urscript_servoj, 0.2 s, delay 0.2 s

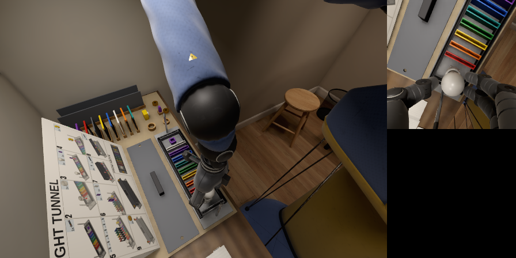R joints 96 29 -118 135 -68 -14 -33, 476 -98 108, 0 0 -100, -70 -72 0, 48, tips 0 -36 177, 15 35 178, -15 35 179. Torso joints 839. Base. Camera 549 94 663, -9 -62 -78, -99 13 1
servoj([1.6739, 0.5016, -2.0621, 2.3580, -1.1877, -0.2470, -0.5805])
rq_move(175)
set_thumb([0.000, -0.036, 0.177])
set_index([0.015, 0.035, 0.178])
set_middle([-0.015, 0.035, 0.179])
set_torso([0.839])
set_base([0.000, 0.000, 0.0000])

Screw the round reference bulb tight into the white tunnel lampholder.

servoj([1.6907, 0.4918, -2.0890, 2.3629, -1.1587, -0.2554, -1.3104])
rq_move(194)
set_thumb([0.000, -0.031, 0.177])
set_index([0.015, 0.030, 0.178])
set_middle([-0.015, 0.029, 0.178])
set_torso([0.840])
set_base([0.000, 0.000, -0.0001])
